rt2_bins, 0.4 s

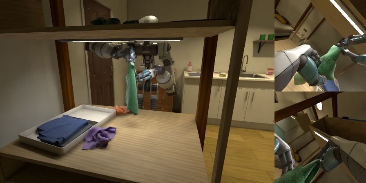R 798 52 1297, 70 44 -57, 21 63 75, 0, tips 20 45 152, 30 64 155, 6 63 155. L 745 70 1170, 44 -86 -26, -89 -46 1, 56, tips 21 -20 153, 30 -96 155, 6 -96 155. Base. Camera 1846 365 1383, -93 -25 -27, -25 97 0

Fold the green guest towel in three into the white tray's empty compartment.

0 128 128 128 128 128 128 255 128 128 128 128 128 128 128 128 128 128 128 128 128 128 128 136 128 128 128 128 128 128 128 128 128 128 128 128
